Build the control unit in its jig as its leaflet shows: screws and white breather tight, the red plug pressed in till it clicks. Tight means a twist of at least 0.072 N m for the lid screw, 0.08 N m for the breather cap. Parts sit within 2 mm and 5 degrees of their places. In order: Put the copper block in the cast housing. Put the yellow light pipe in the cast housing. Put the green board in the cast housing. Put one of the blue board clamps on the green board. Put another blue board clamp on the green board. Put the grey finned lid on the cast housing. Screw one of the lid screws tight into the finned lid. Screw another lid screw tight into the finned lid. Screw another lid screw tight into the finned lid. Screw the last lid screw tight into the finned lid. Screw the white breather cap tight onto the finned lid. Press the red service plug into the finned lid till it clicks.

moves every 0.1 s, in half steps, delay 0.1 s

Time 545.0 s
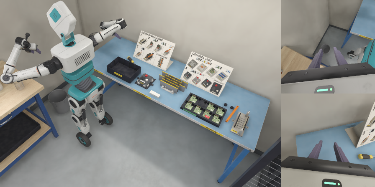C548 R454839774557574537555499417050e469760704 L281798636502582557600500497048e261786540

R385468519495432503500
R384470504495432503500
R384470490495432505500
R386472480495432505500
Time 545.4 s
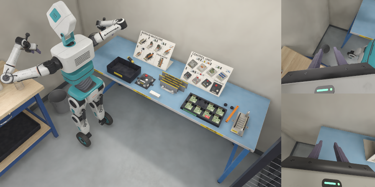C548 R429832777529576557590499456050e470758701 L281798636502582557600500497048e261786540

R385472472493432503500
R386474466494432501500
R387476460494432501500
R390476455494432501500e502516502
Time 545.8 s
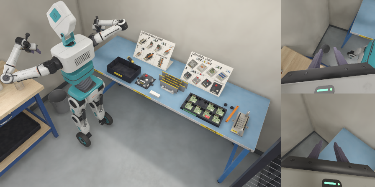C548 R404826770497579561600499506050e472758697 L281798636502582557600500497048e261786540

R394476453492434501500
R411480460494444501500
R434486470496460499500
R464494484498478500500
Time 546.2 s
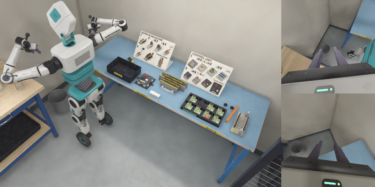C548 R381820760471582550585499552050e471761700 L281798636502582557600500497048e261786540

hold
R500500500
hold
hold
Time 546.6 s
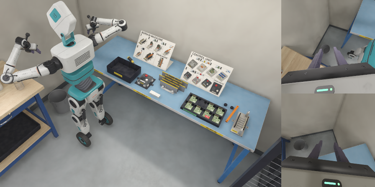C548 R380820760469582548584499555050e471761701 L281798636502582557600500497048e261786540

hold
hold
hold
hold
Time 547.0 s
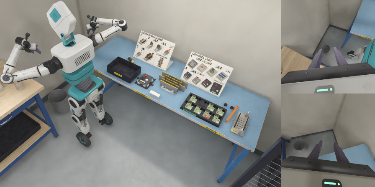C548 R380820760469582548584500555050e471761701 L281798636502582557600500497048e261786540

hold
hold
hold
hold
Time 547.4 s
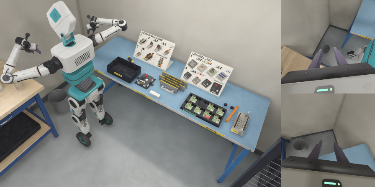C548 R380820760469582548584500555050e471761701 L281798636502582557600500497048e261786540

done
